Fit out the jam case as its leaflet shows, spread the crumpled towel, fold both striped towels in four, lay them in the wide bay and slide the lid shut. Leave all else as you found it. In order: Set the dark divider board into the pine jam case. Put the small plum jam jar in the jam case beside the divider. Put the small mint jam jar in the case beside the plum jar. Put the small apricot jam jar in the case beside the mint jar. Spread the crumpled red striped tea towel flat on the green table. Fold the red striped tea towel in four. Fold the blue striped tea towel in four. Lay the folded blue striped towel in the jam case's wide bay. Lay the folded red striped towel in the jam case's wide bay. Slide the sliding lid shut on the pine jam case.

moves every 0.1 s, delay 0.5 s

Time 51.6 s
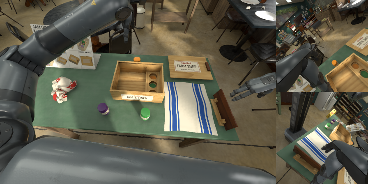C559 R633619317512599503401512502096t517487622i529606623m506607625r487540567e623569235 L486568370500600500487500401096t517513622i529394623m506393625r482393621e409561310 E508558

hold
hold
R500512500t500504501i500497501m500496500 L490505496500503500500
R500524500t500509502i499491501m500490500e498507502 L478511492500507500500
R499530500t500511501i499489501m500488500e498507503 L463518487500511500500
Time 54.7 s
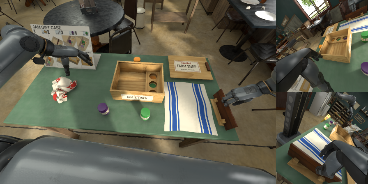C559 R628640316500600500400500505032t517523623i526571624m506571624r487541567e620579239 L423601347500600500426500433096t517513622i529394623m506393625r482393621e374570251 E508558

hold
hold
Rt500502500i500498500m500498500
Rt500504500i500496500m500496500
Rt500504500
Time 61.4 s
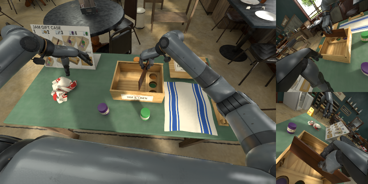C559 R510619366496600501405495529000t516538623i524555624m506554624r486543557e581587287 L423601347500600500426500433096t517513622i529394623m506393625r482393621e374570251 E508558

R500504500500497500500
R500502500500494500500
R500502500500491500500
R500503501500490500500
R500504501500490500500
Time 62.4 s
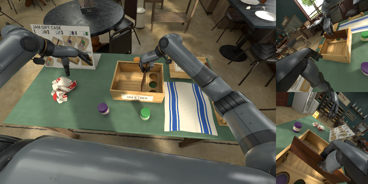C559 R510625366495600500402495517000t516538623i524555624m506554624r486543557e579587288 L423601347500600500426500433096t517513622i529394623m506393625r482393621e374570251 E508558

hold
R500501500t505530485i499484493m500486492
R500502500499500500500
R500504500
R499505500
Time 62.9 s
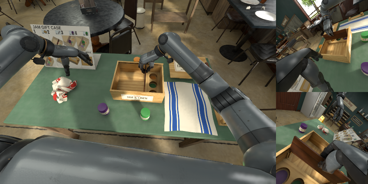C559 R510626366495600499400495505000t516538623i524555624m506554624r486543557e577585290 L423601347500600500426500433096t517513622i529394623m506393625r482393621e374570251 E508558

R500506500
R500505499
R500505499
R500505500
R501506500
R500506500
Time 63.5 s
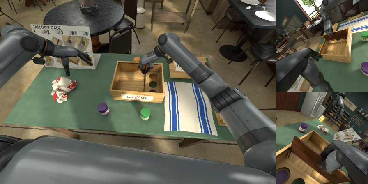C559 R509628366495600498400495505000t516539623i524555624m506554624r486543557e576586290 L423601347500600500426500433096t517513622i529394623m506393625r482393621e374570251 E508558

R500505500
R500505500
R500505499
R500505499
R500505500
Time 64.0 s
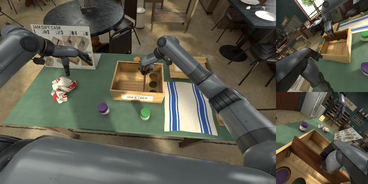C559 R509631366495600498400495505000t516539623i524555624m506554624r486543557e575587290 L423601347500600500426500433096t517513622i529394623m506393625r482393621e374570251 E508558

R500506500
R500505500
R500505499
R500506499
R500506500
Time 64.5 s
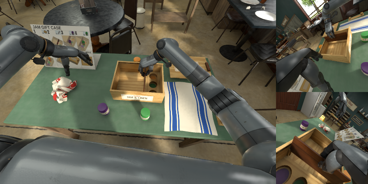C559 R509634366495600499400495505000t516539623i524555624m506554624r486543557e575587289 L423601347500600500426500433096t517513622i529394623m506393625r482393621e374570251 E508558

R500505500
R500505500
R501505499
R501505500
R500505500
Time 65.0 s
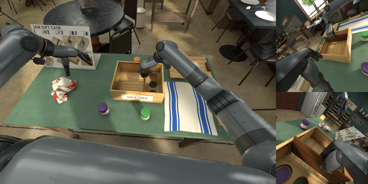C559 R509637366495600498400495505000t516539623i524555624m506554624r486543557e574588289 L423601347500600500426500433096t517513622i529394623m506393625r482393621e374570251 E508558

R500506500
R500506499
R500505499
R500505500
R500505500
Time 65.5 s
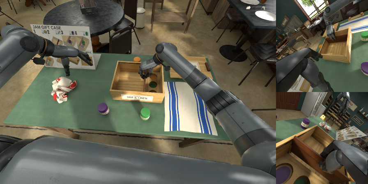C559 R510640366495600498400495505000t516539623i524555624m506554624r486543557e573589289 L423601347500600500426500433096t517513622i529394623m506393625r482393621e374570251 E508558

R500505500
R500505500
R500505500
R500505500
R500506499
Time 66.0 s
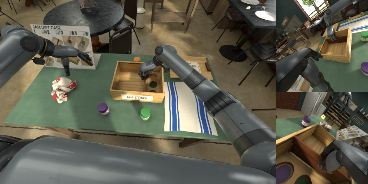C559 R510643366495600498400495505000t516539623i524555624m506554624r486543557e572590289 L423601347500600500426500433096t517513622i529394623m506393625r482393621e374570251 E508558

R500506499
R500505500
hold
R500500500
hold
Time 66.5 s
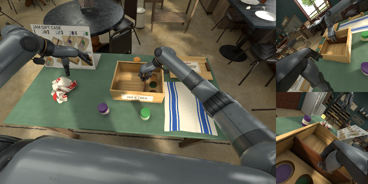C559 R509646366495600498400495505000t516539623i524555624m506554624r486543557e571590289 L423601347500600500426500433096t517513622i529394623m506393625r482393621e374570251 E508558

R500500500
hold
hold
Rt502517493i499491496m500492496
Rt500502500i500499500m500499500
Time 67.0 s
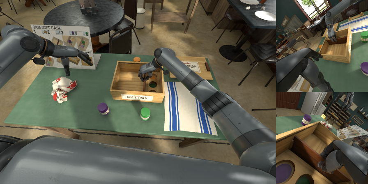C559 R509647367495600499400495505000t516539623i524555624m506554624r486543557e571591289 L423601347500600500426500433096t517513622i529394623m506393625r482393621e374570251 E508558

Rt500499500i500501500m500501500
Rt500499500i500502500m500502500
Rt500499499i500502499m500502499
Rt500498500i500502500m500502500
Rt500492500i501508500m500508500r500499503
R500500500t500490500i501509500m500510500r500499505
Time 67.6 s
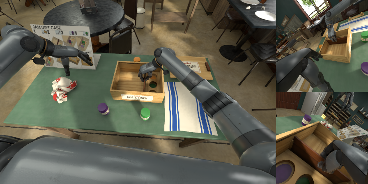C559 R509647366495600498400495505002t516537623i524556625m506555624r486543557e571591289 L423601347500600500426500433096t517513622i529394623m506393625r482393621e374570251 E508558

Ri501508500r500499505
Rt500496500r500499506
Rm500502501r500499505
Rr500499504
hold
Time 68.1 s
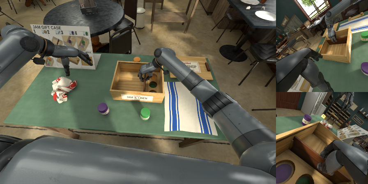C559 R509647366495600498400495505013t516532623i525562624m506561624r487542558e571591289 L423601347500600500426500433096t517513622i529394623m506393625r482393621e374570251 E508558

Rr500500501
hold
hold
R500494500
R500481500
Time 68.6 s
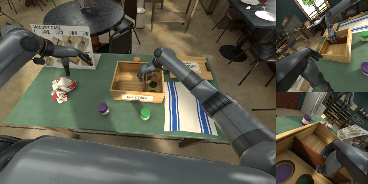C559 R509647366495600498400495505025t516526623i525567624m506568625r487540566e571591289 L423601347500600500426500433096t517513622i529394623m506393625r482393621e374570251 E508558

R498468498
R493457493500501500500
R482459485500504500500
R467474473500510499500
R455491463500514499500
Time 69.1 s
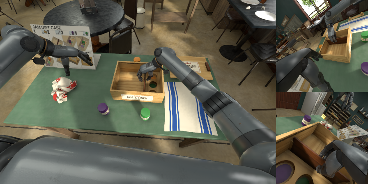C559 R509645366495600498400495505025t516526623i525567624m506568625r487540566e571590289 L423601347500600500426500433096t517513622i529394623m506393625r482393621e374570251 E508558

R450499459500515499500
R450501459499515499500
R450502460499515499500
R451502460500514499500
R451502460500514499500
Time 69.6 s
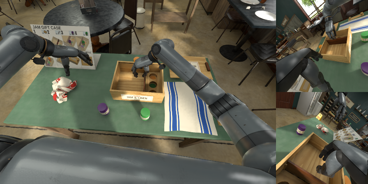C559 R499628358496600499401496515025t516526623i525567624m506568625r487540566e576590287 L423601347500600500426500433096t517513622i529394623m506393625r482393621e374570251 E508558

R451502460500514499500e476505500
R451502461500514499500e478495510
R455503464500514499500e473498506
R461504468500513499500e468506497
R471507476500510500500e473507493
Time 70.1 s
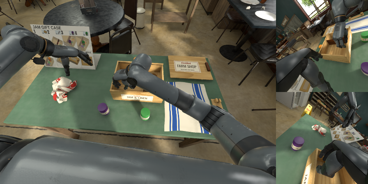C559 R472629336498600500409498541025t516526623i525568624m506568625r487540566e570601280 L423601347500600500426500433096t517513622i529394623m506393625r482393621e374570251 E508558

R484514486
R495515495
R500509499
hold
hold
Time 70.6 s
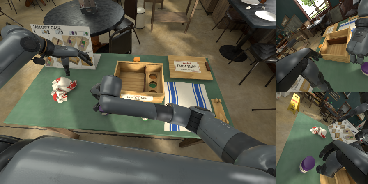C559 R449631317500600500421500562025t516526623i525568624m506568625r487540566e555602280 L423601347500600500426500433096t517513622i529394623m506393625r482393621e374570251 E508558

hold
R500493500t501494500i501506500m500505499
R500489500t501489500i501511500m500511499
R500497500t500484501i501516501m500516500
R500508501t500482500i502517500m500518500
